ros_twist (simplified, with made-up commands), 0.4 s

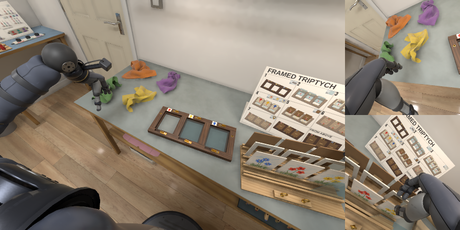R 461 -421 204, 0 0 -100, 99 10 0, 20, tips 15 29 124, 24 64 125, 6 64 125, -10 40 66, -21 39 59. L 422 433 228, -14 -6 -99, -90 -40 15, 96, tips 15 12 123, 21 -106 124, 4 -106 125, -13 -107 122, -28 -104 102. Base. Camera 120 25 614, 62 23 -75, 35 -94 0

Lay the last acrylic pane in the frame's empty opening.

right_twist: {linear: {x: 0.003, y: 0.003, z: 0.001}, angular: {x: 0.00, y: 0.00, z: 0.00}}
right_gripper: {position: 0.020}
right_thumb: {thumb_x: 0.000, thumb_y: 0.000, thumb_z: 0.000}
right_index: {index_x: 0.000, index_y: 0.000, index_z: 0.000}
right_middle: {middle_x: 0.000, middle_y: 0.000, middle_z: 0.000}
right_ring: {ring_x: 0.000, ring_y: 0.000, ring_z: 0.000}
right_little: {little_x: 0.000, little_y: 0.000, little_z: 0.000}
left_twist: {linear: {x: -0.003, y: 0.005, z: -0.001}, angular: {x: 0.00, y: 0.00, z: 0.00}}
left_gripper: {position: 0.096}
left_thumb: {thumb_x: 0.000, thumb_y: 0.000, thumb_z: 0.000}
left_index: {index_x: 0.000, index_y: 0.000, index_z: 0.000}
left_middle: {middle_x: 0.000, middle_y: 0.000, middle_z: 0.000}
left_ring: {ring_x: 0.000, ring_y: 0.000, ring_z: 0.000}
left_little: {little_x: 0.000, little_y: 0.000, little_z: 0.000}
cmd_vel: {linear: {x: -0.040, y: 0.001}, angular: {z: -0.126}}
